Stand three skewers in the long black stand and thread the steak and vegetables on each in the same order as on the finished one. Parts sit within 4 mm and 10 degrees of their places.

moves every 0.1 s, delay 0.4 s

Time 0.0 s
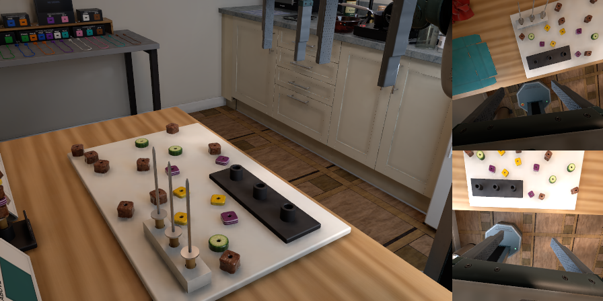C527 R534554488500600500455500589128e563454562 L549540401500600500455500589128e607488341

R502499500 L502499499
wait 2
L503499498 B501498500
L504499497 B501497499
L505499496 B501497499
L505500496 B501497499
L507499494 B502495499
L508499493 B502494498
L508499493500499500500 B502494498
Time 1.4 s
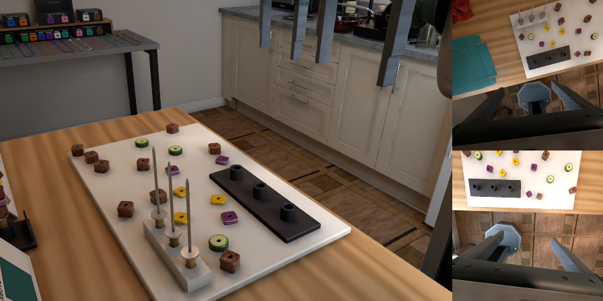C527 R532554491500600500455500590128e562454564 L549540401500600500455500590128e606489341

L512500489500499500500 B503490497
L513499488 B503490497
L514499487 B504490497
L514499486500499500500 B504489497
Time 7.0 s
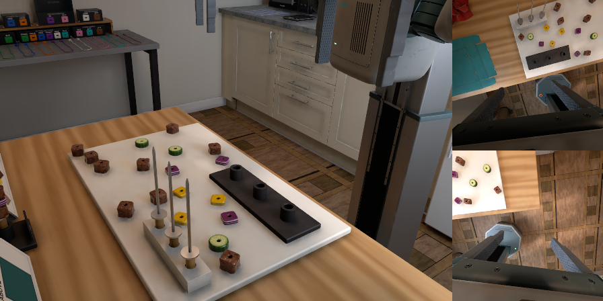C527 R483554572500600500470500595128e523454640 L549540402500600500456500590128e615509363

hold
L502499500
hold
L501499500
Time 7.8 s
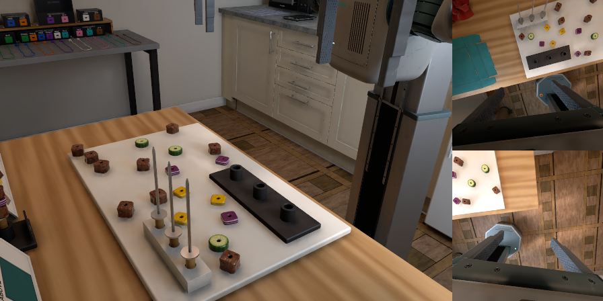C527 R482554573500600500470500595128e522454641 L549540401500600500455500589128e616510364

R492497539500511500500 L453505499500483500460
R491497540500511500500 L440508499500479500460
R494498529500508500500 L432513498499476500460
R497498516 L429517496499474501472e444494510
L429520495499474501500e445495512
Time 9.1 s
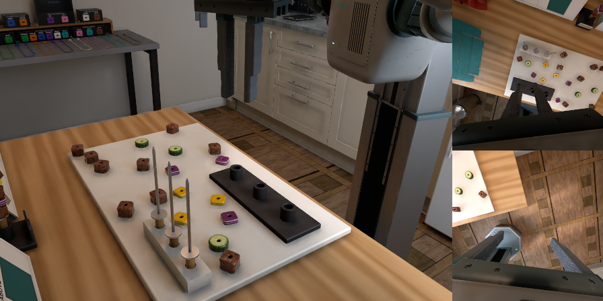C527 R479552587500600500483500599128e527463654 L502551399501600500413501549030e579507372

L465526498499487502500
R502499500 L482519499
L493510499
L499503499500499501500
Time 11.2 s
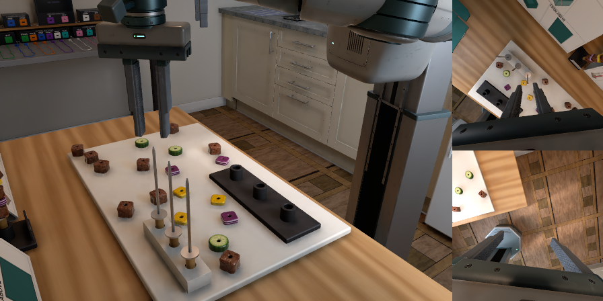C527 R479552587500600500483500599128e527462654 L470566397500600500401500511030e554511384

L501527500
L501517500
R502499501
hold
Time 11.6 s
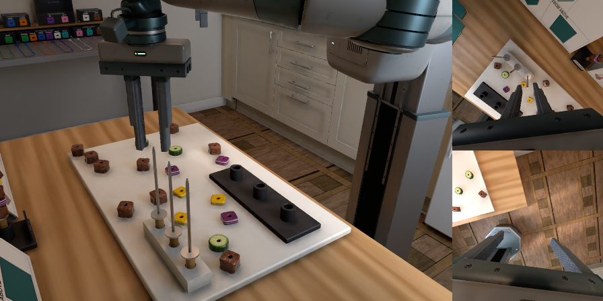C527 R479552587500600500483500599128e527462654 L470573397500600500401500511030e554515383

hold
hold
hold
L501499500500500500470
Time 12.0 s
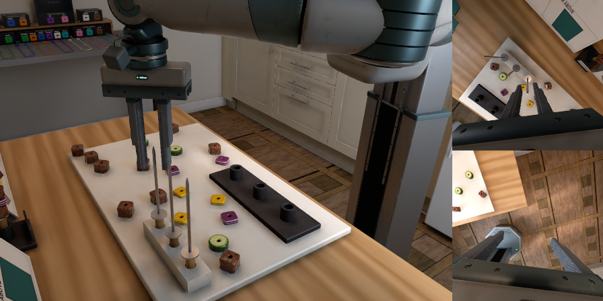C527 R479552587500600500483500599128e527462654 L470581397500600500401500511030e554518383

hold
hold
hold
L501492501
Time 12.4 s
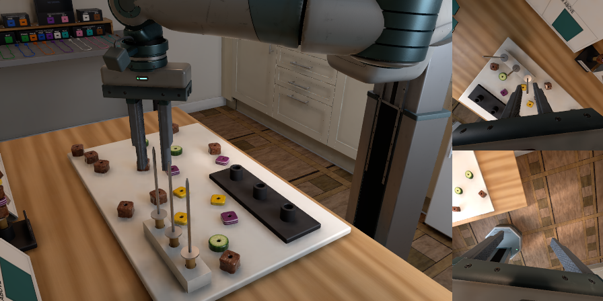C527 R479552587500600500483500599128e527463654 L470581397500600500401500511027e554518383

L501480501
L507470508
L517466521
L529472537
L538480548e515488492
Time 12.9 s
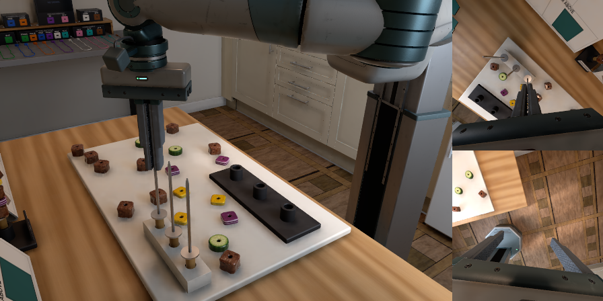C527 R479552587500600500483500599128e527463654 L470581397500600500401500511003e554518383

L542489555e514494492
L544494557e513494493
L545496559
L545497559
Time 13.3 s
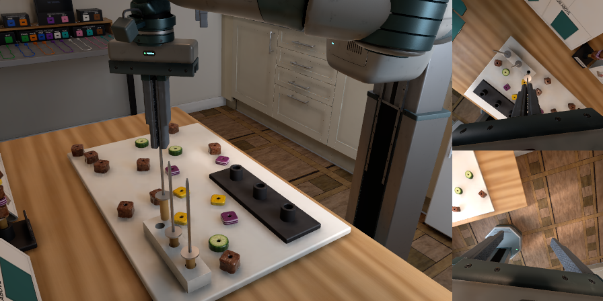C527 R479552587500600500483500599128e527463654 L473571402500600499401500511003e556514382

L545497559
L545496558
L541497553
L535498544
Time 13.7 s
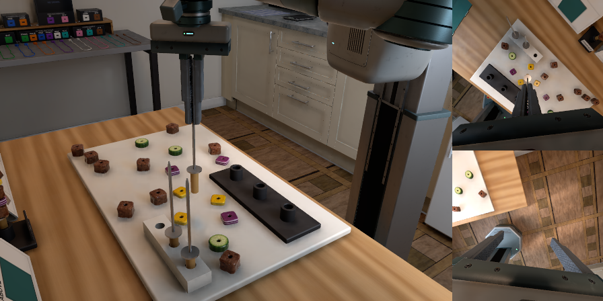C527 R479552587500600500483500599128e527463654 L487569420499600499401499511003e561511379

L525499531
hold
hold
hold
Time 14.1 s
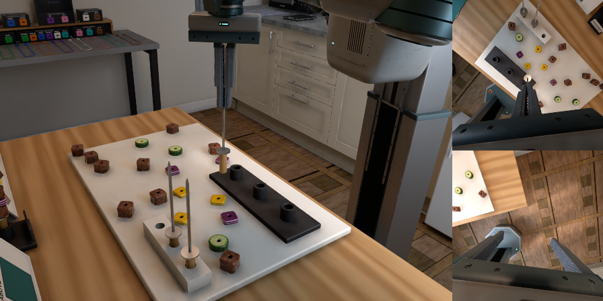C527 R479552587500600500483500599128e527463654 L499568436500600499401500511003e561510379

hold
hold
hold
L501505500
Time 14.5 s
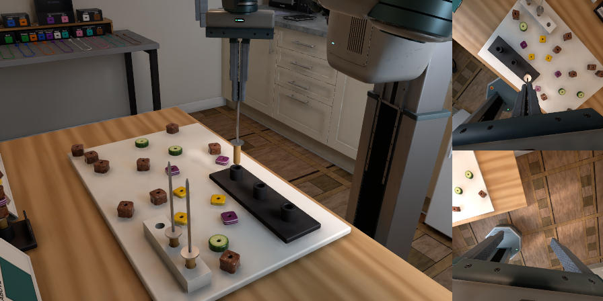C527 R479552587500600500483500599128e527463654 L507568446500600500401500511003e560510380

L500512500
L501518500e499508499
L501521500e499509499
L501520500
L502519500
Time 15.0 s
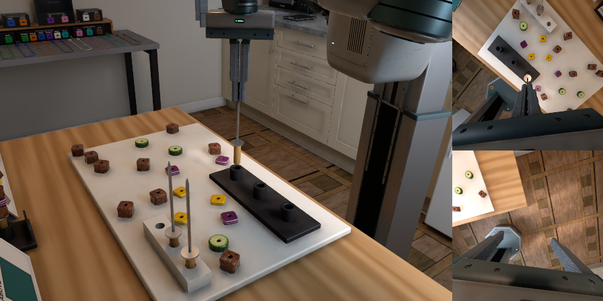C527 R479552587500600500483500599128e527463654 L507568446500600500401500511003e560510380

L502512500
L501506500
hold
hold
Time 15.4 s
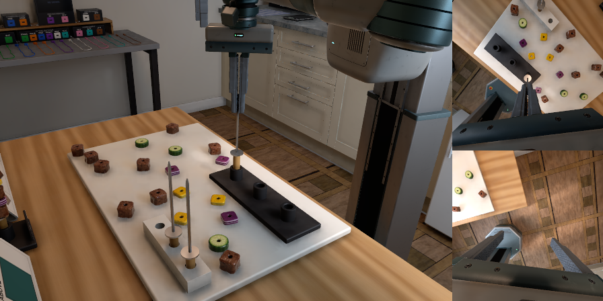C527 R479552587500600500483500599128e527462654 L506575446500600500401500510004e560513380

hold
hold
hold
hold
L501500499
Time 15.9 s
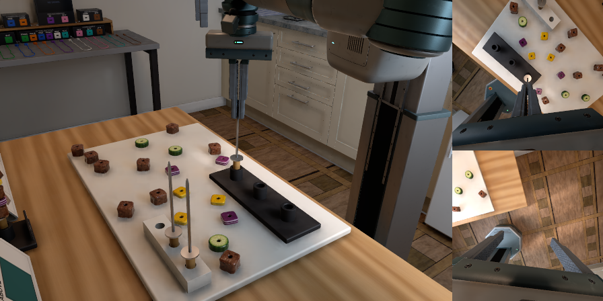C527 R479552587500600500483500599128e527462654 L506578446500600500401500511004e560514380

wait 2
L502499499500500500526
L502496499
L502486500
L500473498
L495461489499496501500
L490455477499492500500
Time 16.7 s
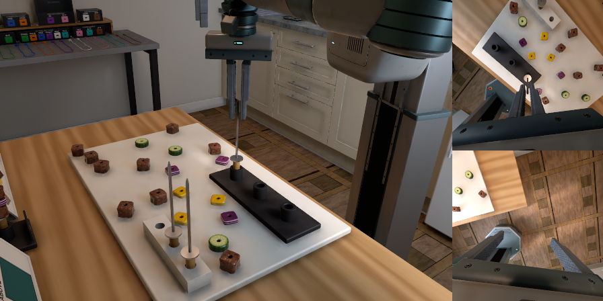C527 R479552587500600500483500599128e527462654 L506578446500600501401500510027e560515379

L483464460500488500500
L478477447500486500500e515492493
L474491437500485500500
L472498434500485500500
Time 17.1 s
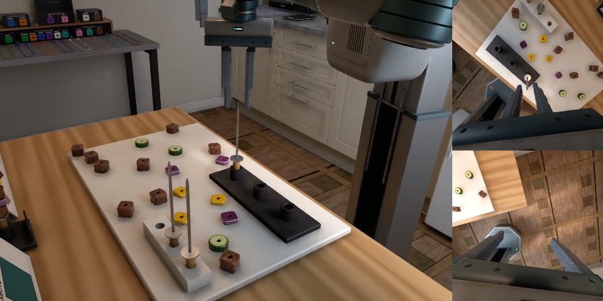C527 R479552587500600500483500599128e527462654 L506569444500600500400500509030e560511380

L471501433499485501500
L471503433499485501500
L471504433499486501500
L471504433499486500500
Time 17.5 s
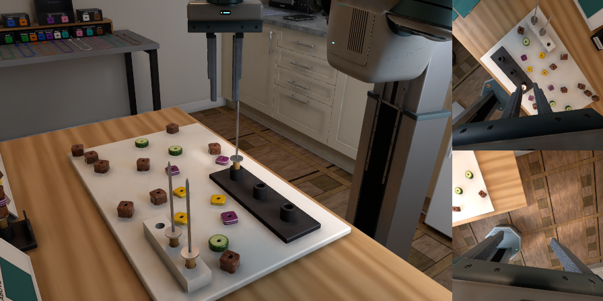C527 R479552587500600500483500599128e527462654 L498562428501600501400501493030e565508378

L472506434499486500500
L473509437499486500500
L479514450499489501500
L485517466498493501500
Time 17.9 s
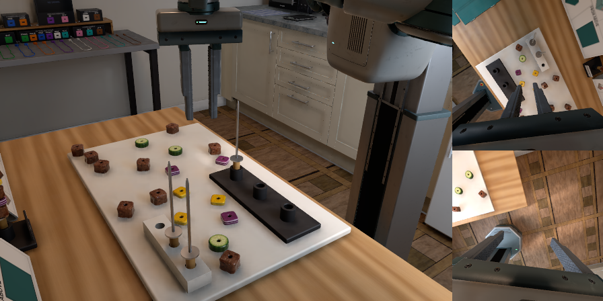C527 R479552587500600500483500599128e527462654 L488563406500600501403501477030e567510376

L492514482
hold
L500503498
hold
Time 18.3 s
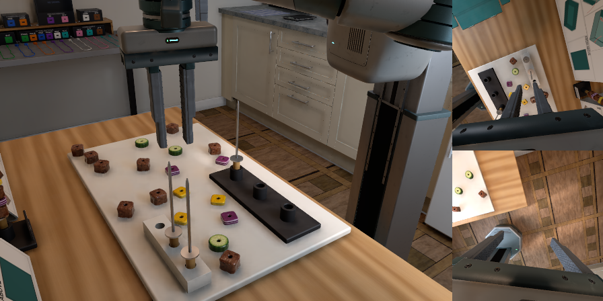C527 R479552587500600500483500599128e527462654 L480566387501600502407501463030e564512378

hold
hold
hold
hold
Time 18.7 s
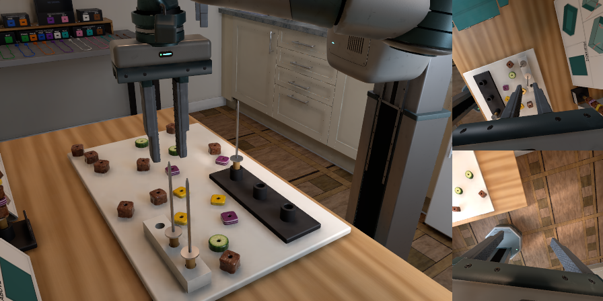C527 R479552587500600500483500599128e527462654 L478569384500600500408500462030e562513378

L501498501
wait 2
L501511501e497503501
L501524501e498508500
L501533501
L501533501
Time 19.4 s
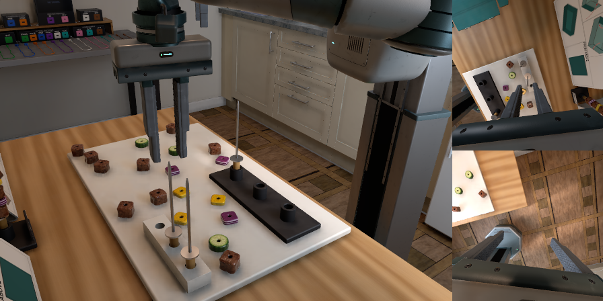C527 R479552587500600500483500599128e527462654 L478569384500600500408500462030e563513378

L501523500
hold
L501503500
hold
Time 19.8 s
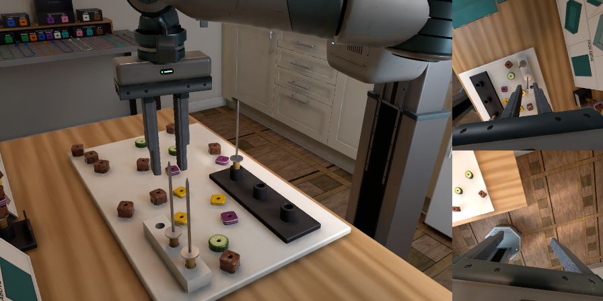C527 R479552587500600500483500599128e527463654 L478576384500600500408500462030e563515378

hold
hold
L501499500500500500470
hold
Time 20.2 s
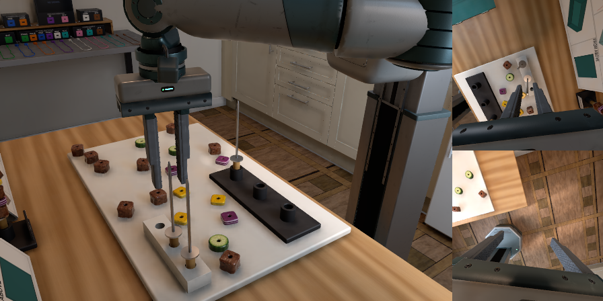C527 R479552587500600500483500599128e527463654 L478581384500600500408500462030e563518377

hold
hold
L502493501
L502481501
L507471507
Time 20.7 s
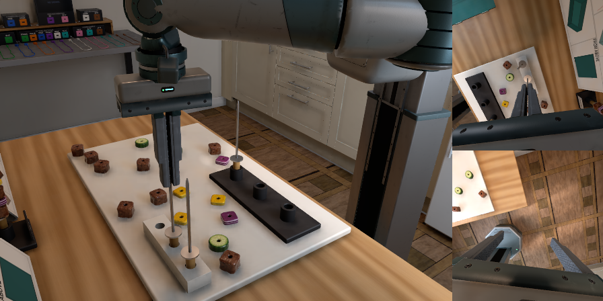C527 R479552587500600500483500599128e527463654 L478581384500600500408500462004e563518377

L518466518
L531471532
L542479542
L546487548
L549494550
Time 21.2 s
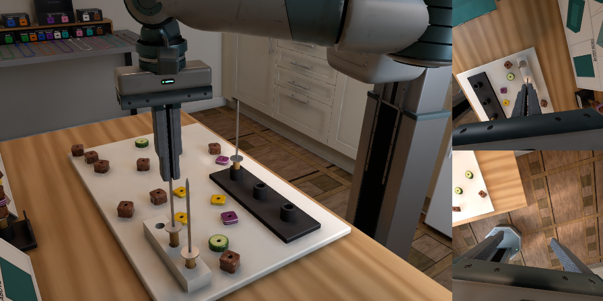C527 R479552587500600500483500599128e527463654 L478577384500600500408500462004e563516377

L550496552e522498491
L551497552e521496492
L550496552
L551497552
